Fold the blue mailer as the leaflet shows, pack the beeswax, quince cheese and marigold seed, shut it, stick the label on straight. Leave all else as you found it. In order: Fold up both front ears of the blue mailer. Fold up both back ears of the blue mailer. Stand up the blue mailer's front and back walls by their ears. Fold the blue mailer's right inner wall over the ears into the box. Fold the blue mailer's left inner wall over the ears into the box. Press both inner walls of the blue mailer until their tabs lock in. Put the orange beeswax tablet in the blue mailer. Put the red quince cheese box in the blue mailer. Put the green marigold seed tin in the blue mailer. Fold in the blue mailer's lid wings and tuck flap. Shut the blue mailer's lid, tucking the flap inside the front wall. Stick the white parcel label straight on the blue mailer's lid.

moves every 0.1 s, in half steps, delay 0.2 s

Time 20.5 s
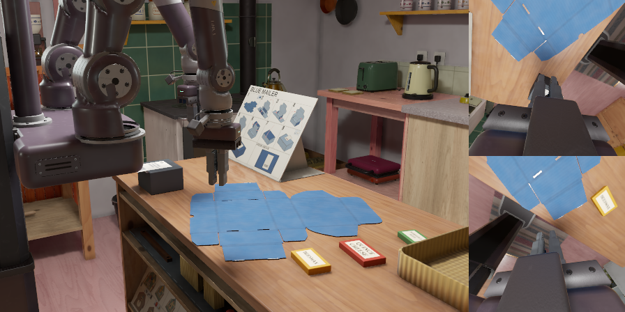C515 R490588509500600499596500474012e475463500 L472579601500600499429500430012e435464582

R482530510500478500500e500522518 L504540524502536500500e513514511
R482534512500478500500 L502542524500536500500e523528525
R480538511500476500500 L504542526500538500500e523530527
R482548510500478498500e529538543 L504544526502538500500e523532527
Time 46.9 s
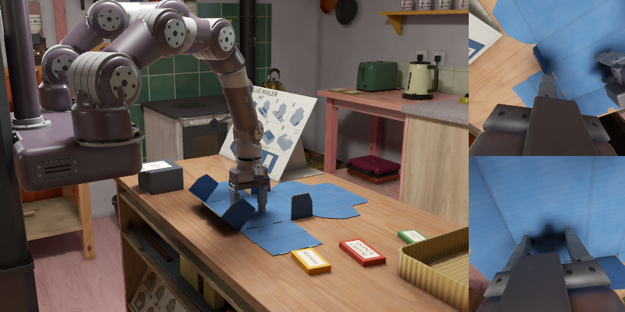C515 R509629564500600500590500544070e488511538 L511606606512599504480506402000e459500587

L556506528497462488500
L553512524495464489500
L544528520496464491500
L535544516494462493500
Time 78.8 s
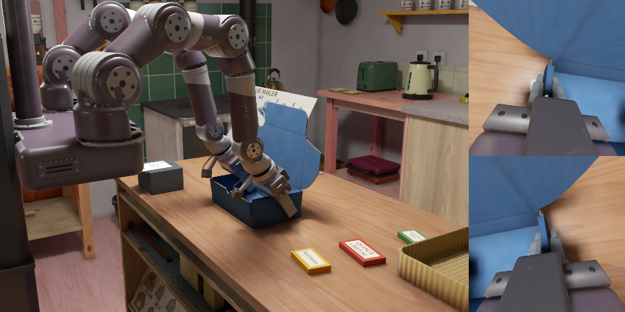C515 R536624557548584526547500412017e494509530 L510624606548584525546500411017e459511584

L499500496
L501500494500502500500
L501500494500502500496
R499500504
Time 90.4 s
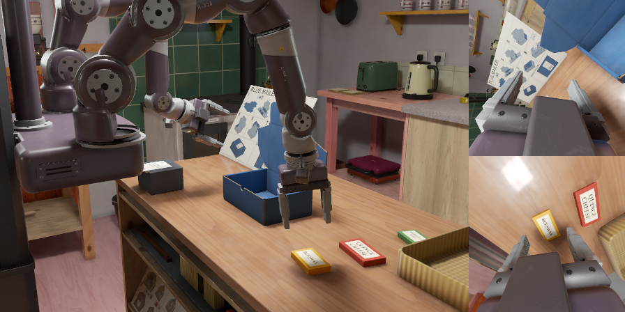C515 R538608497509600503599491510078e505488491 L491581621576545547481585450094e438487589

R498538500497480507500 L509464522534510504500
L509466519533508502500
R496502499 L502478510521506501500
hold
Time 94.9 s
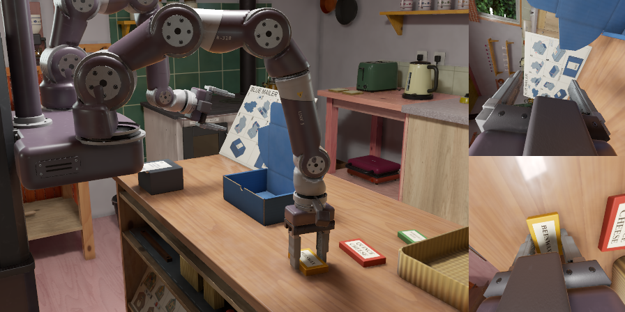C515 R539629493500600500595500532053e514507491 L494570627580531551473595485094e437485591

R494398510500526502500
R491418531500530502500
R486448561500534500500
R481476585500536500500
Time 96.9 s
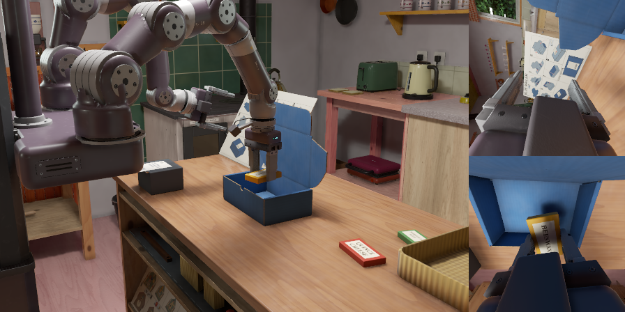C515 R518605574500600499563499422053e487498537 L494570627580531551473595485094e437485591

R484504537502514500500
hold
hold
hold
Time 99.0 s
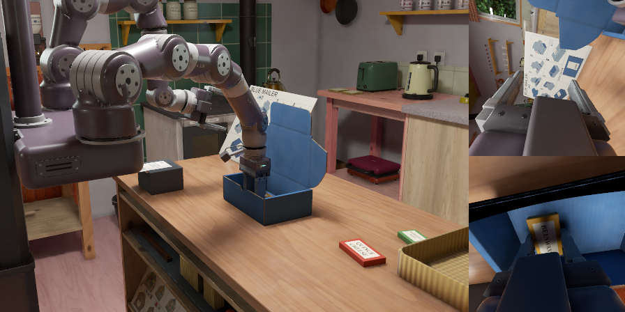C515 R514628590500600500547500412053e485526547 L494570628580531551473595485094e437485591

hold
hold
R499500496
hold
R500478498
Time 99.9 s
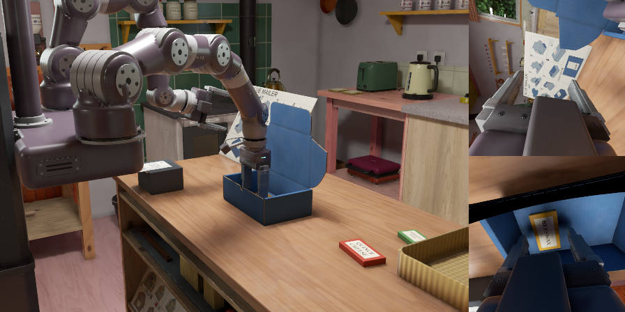C515 R514620590500600500547500412081e484520546 L494570628580531551473595485094e437485591

R526460436500476500500
R539484406498466500500
R544492399498464500500
R544494399500462500500
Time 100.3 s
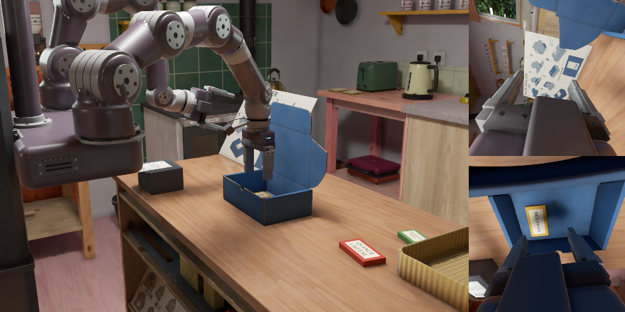C515 R518607582500600501557500418081e485504542 L494570628580531551473595485094e437485591

R541494398500462500500
R541492398498462499500
R543492397498462499500
R548496400498462499500
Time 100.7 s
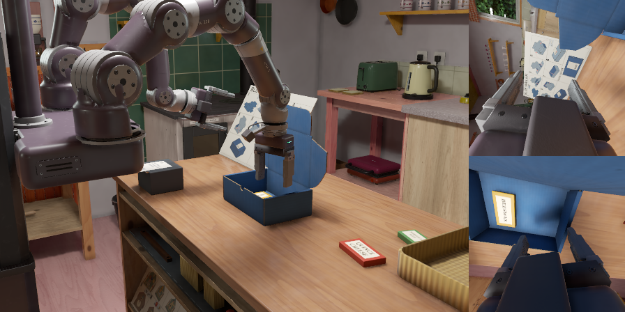C515 R527605560500600501577501436081e492496531 L494570627580531551473595485094e437485591

R551500402498462500500
R553500403498462500500
R553502403498464499500
R556502407498464499500
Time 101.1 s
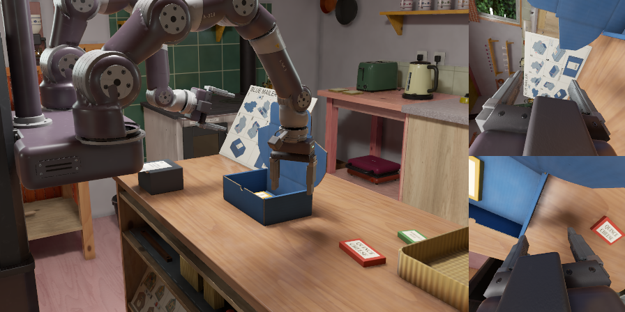C515 R537604539500600501592501461081e499492518 L494570627580531551473595485094e437485591

R561504411500462498500
R571506417500462498500
R579508428498462499500
R583512433498462499500
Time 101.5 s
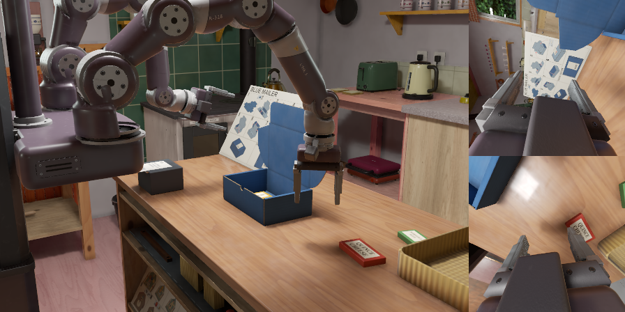C515 R550604520500600501599500487081e506494506 L494570627580531551473595485094e437485591

R580518440500462498500
R563538452500462498500
R534568471500464498500
R514568489500472498500
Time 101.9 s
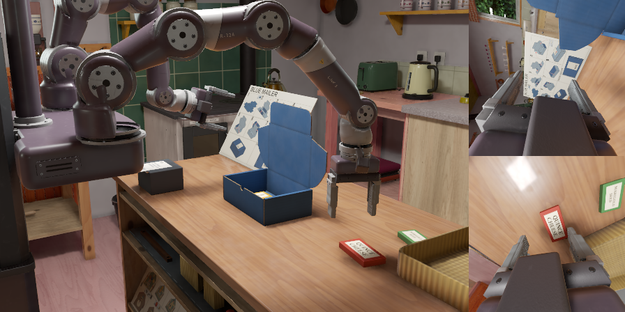C515 R567607507499600501599500515081e514503497 L494570627580531551473595485094e437485591

R503538497499486496500
hold
hold
hold
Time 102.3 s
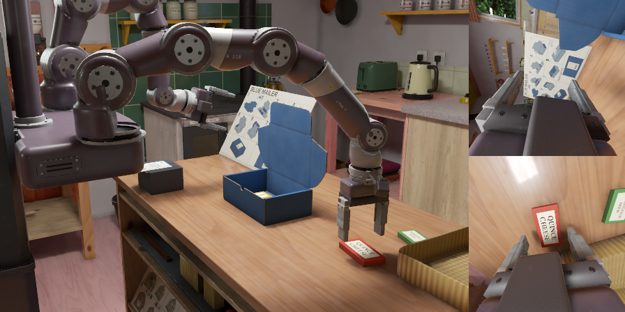C515 R570618504500600501595500531081e518515495 L495570627580531551473595485094e437485591

hold
hold
R499502502
hold
hold
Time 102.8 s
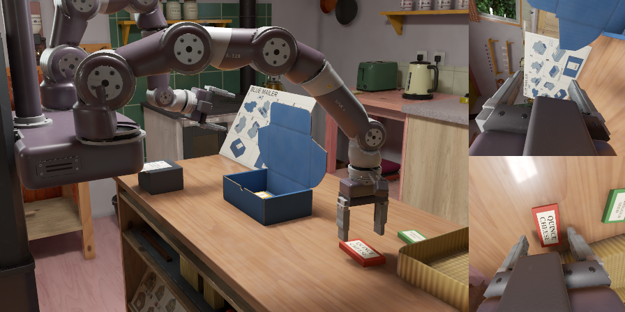C515 R570618504500600500595499531081e518515495 L495570627580531551473595485094e437485591

hold
R497522497500500500503
R499544494500502500500
R499552494
R500546498
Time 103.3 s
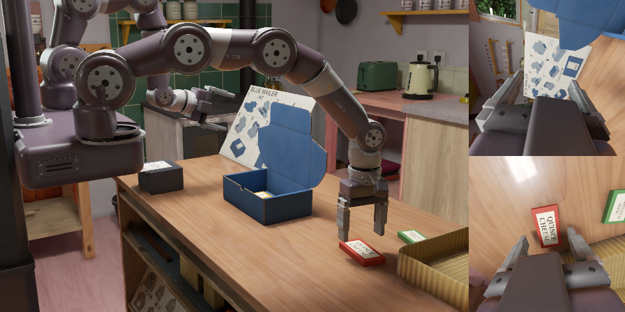C515 R570619504500600500595500531081e518517495 L494569627580531551473595485094e437485591

R498528500
R498510500
hold
hold
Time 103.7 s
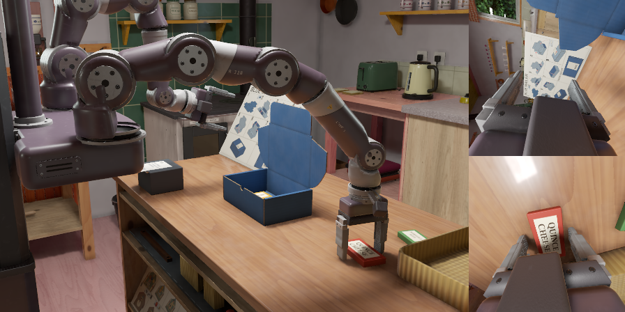C515 R570629504500600500595500530084e519525495 L495570627580531551473595485094e437485591

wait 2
R498500499500500500497
R498500499500500500496
R498500500500500500497
hold
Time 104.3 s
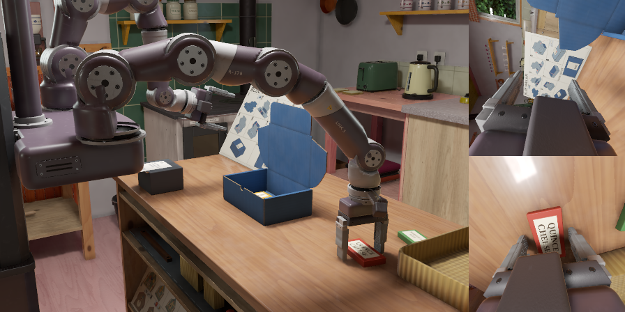C515 R570629504500600500595500530081e519525495 L494570627580531551473595485094e437485591

R498502500500500500497
hold
R498500499500500500497
hold
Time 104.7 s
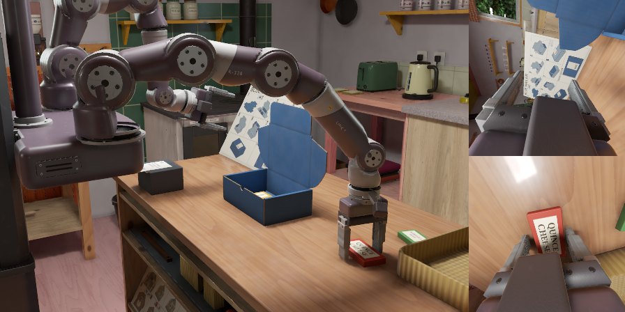C515 R570629504500600500595500530075e519525495 L494570627580531551473595485094e437485591

R496500501500500500497
hold
R498500500500500500497
hold
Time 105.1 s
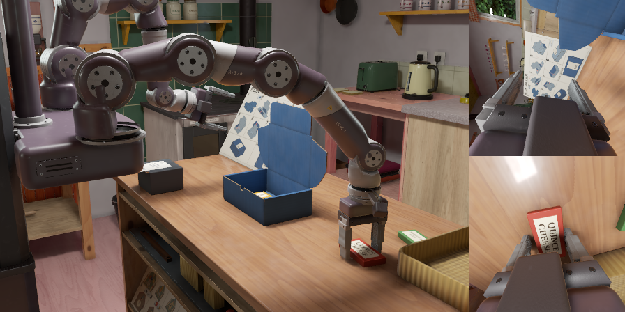C515 R570629504500600500595500530069e519525495 L494570627580531551473595485094e437485591

R498502499500500500497
hold
R498502499500500500497
hold
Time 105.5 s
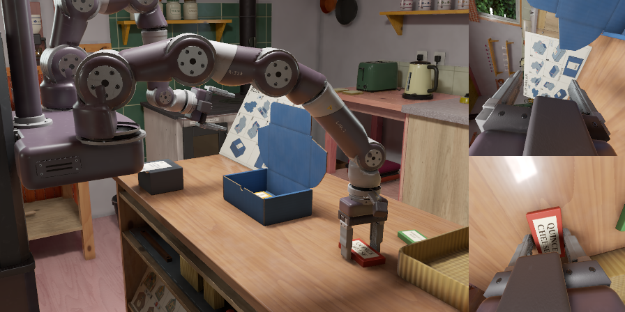C515 R570629504500600500595500530063e519525495 L494570627580531551473595485094e437485591

R498500500500500500497
hold
R498500500500500498497
hold
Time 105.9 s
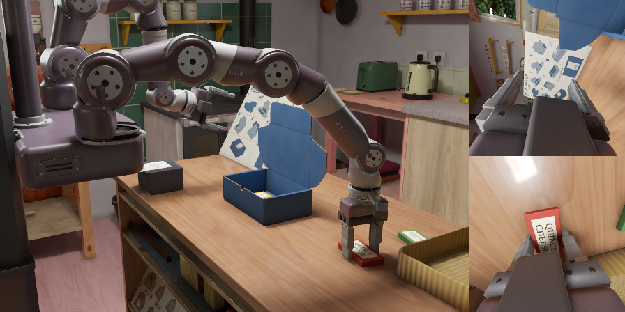C515 R570629504500600500595500530057e519526495 L494570627580531551473595485094e437485591

hold
hold
R498476499500508500500
R498432499500520500500
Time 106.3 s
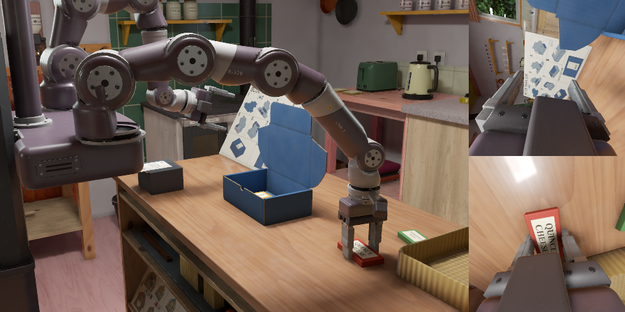C515 R570629504500600500595500530056e519525495 L494570627580531551473595485094e437485591

R495400503500528500500
R488394509500532500500
R472416521500536500500
R449450537500538502500
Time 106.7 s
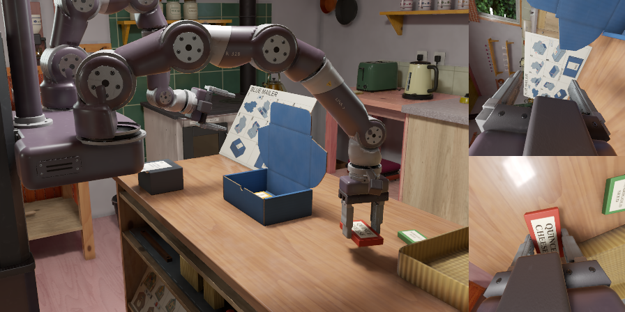C515 R569614504500600500599499515056e518514495 L495570627580531551473595485094e437485591

R432476551500538502500e475442533 Le500498498
R425488557500538502500
R424494561500538500500
R427498565500538502500
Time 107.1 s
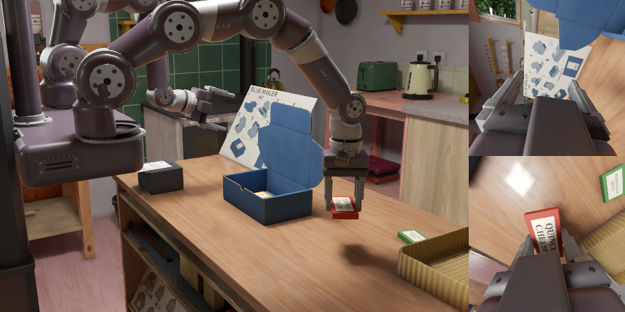C515 R559604513501600500599499487056e512498499 L495569627580531551473595485094e437485590

R435498571500538502500
R442498577500538502500
R447500580500538502500
R450500582502538500500
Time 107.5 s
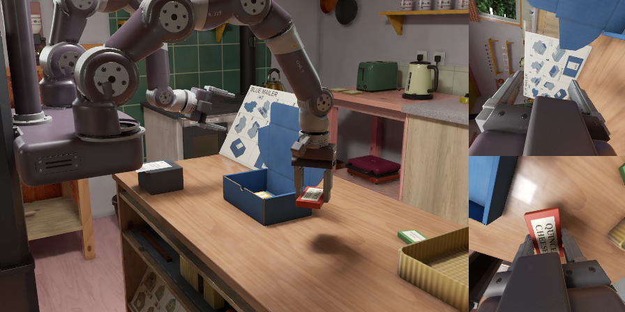C515 R544603527500600500592500460056e505492508 L494570627580531551473595485094e437485591

R450502584502538500500
R452504585502538501500
R455506587502538501500
R459508588502538500500
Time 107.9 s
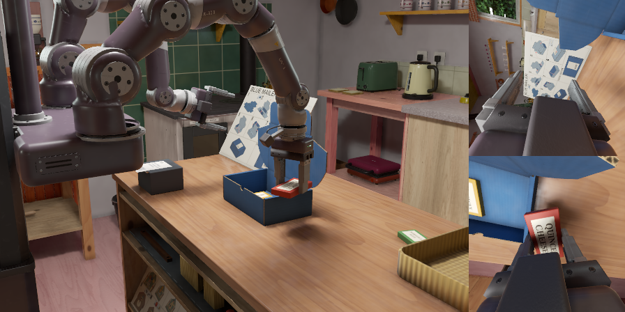C515 R534603545501600500577499436056e499491519 L494570627580531551473595485094e437485590

R459510588500538500500
R461510587500538502500
R469508567502528501500
R483506533502514500500
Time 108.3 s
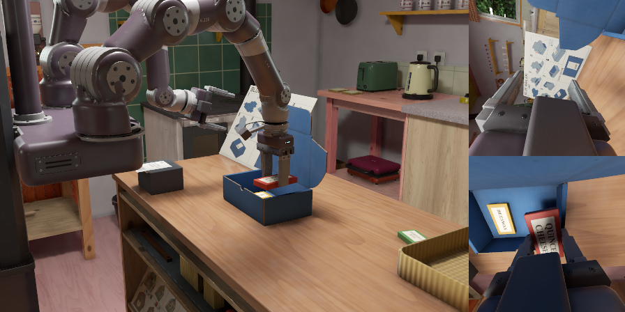C515 R525605564500600499555499417056e493495530 L494570627580531551473595485094e437485590

hold
hold
hold
hold
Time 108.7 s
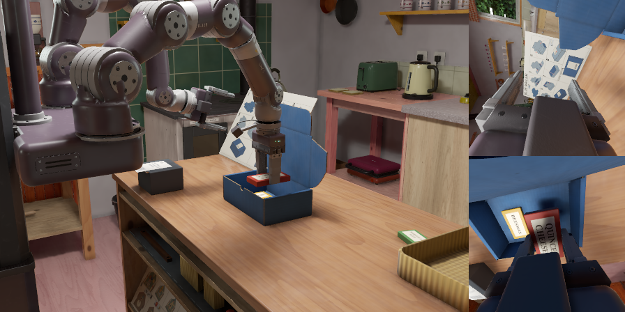C515 R523606570500600500547499412056e490499535 L494570627580531551473595485094e437485591

hold
R500498498
hold
hold
hold
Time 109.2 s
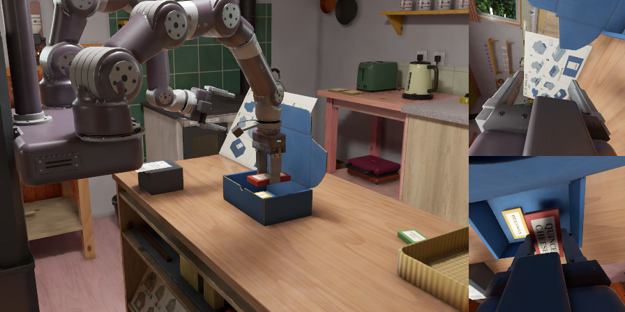C515 R523606570500600500547500412056e490498535 L494570628580531551473595485094e437485591

R504538501
R509576504
R509592502
R504588499
R497568497
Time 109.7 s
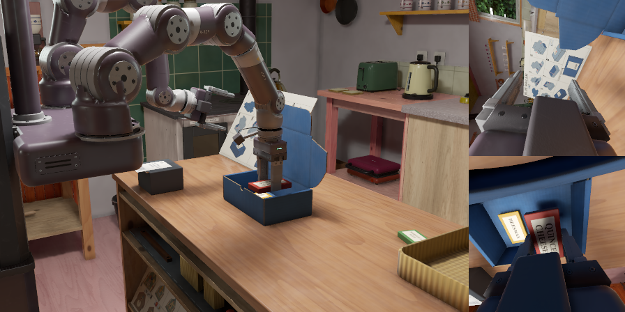C515 R524613571500600500547500412056e492505537 L494570627580531551473595485094e437485591

R495542497
R498520499
hold
hold
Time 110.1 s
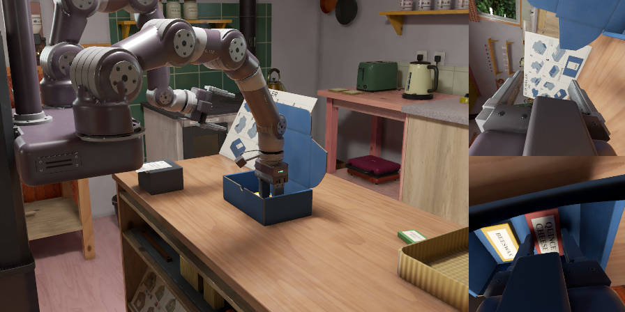C515 R525627571500600500547500412056e493517538 L494569627580531551473595485094e437484590

hold
R502502500
hold
R500502500
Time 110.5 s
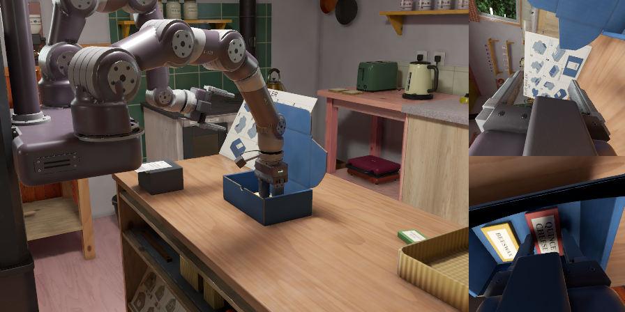C515 R525627571501600500547500412056e493517538 L494570627580531551473595485094e437485591

hold
hold
R498500499
hold
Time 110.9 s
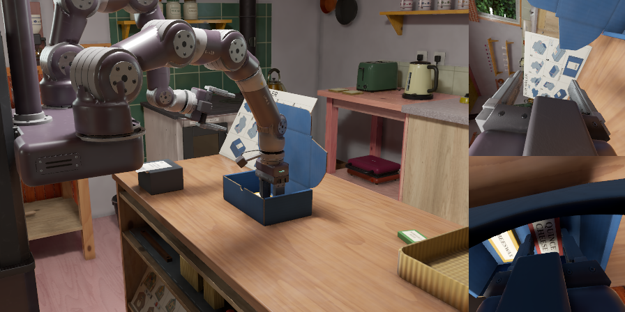C515 R525627571500600500547500412056e493517538 L494570628580531551473595485094e437485591

R500500498
hold
R500502498500500500526
R497508497
R495514497
R495510497
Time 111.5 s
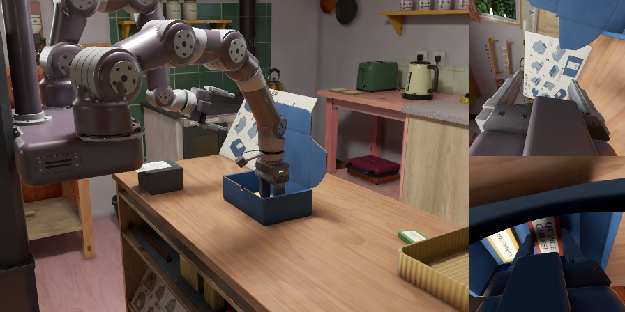C515 R525627571500600500547500412062e493517538 L494570627580531551473595485094e437485591

hold
hold
R498494499
R498462499
